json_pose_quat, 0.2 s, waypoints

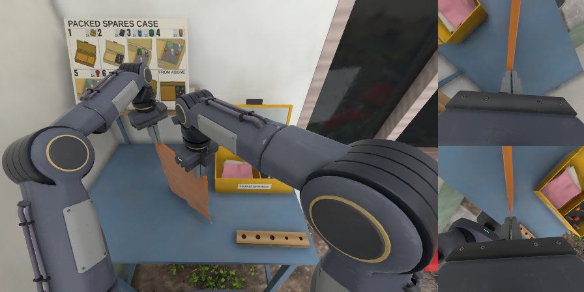R 413 62 276, 6 6 -100, 73 -68 0, 2. L 569 227 276, -6 -5 -100, -73 68 1, 2. Base. Head 0 41. Camera 57 1 697, 75 0 -66, 0 -100 0
{"right": {"position": [0.413, 0.062, 0.276], "rotation": [0.016, -0.917, -0.397, -0.039], "gripper": 0.002}, "left": {"position": [0.569, 0.227, 0.276], "rotation": [0.040, 0.399, -0.916, 0.012], "gripper": 0.002}, "base": [0.000, 0.000, 0.000], "head": [0.001, 0.722]}

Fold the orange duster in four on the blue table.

{"right": {"position": [0.412, 0.062, 0.276], "rotation": [0.015, -0.917, -0.397, -0.038]}, "left": {"gripper": 0.003}}
